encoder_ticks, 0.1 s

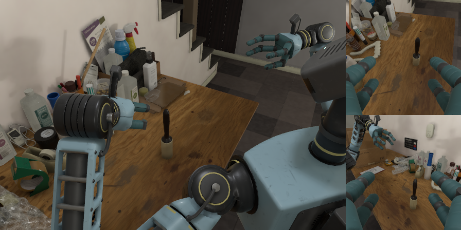R joints 55 24 -10 103 114 -86 62, 427 -61 1310, -11 98 -15, 99 11 1, 78, tips 19 -47 132, 19 47 132, -19 47 132, -19 -47 132. L joints 118 123 -54 132 -53 88 -97, 284 368 1284, 75 -30 -59, -44 -90 -9, 74, tips 19 44 131, 19 -46 131, -19 -46 131, -19 46 131. Torso joints 722. Camera -204 383 1655, 75 -20 -63, -26 -97 0
2675,2318,1937,3219,3340,1065,2751,78,19,-47,132,19,47,132,-19,47,132,-19,-47,132,3386,3450,1428,3552,1441,3046,947,74,19,44,131,19,-46,131,-19,-46,131,-19,46,131,722

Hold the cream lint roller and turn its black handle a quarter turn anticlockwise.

2652,2311,1878,3242,3287,1073,2741,56,19,-34,131,19,28,131,-19,28,131,-19,-28,131,3296,3300,1390,3476,1416,3051,927,60,19,40,131,19,-37,131,-19,-37,131,-19,37,131,722
